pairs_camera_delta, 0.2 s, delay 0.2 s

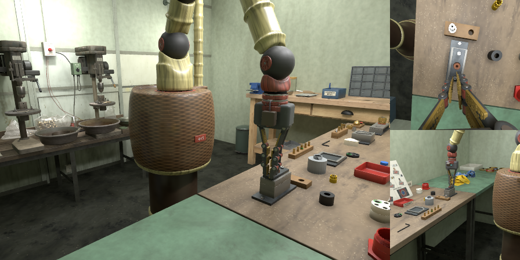R 204 105 703, 0 97 23, 83 13 -55, 9. Base. Camera 1174, -1 -97 -23

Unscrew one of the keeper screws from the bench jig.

position x=+3 y=+0 z=-2 rotation rx=-0.3 ry=-21.7 rz=-5.1 grip=+15 | base forward=+0 left=+0 turn_left=+0.0
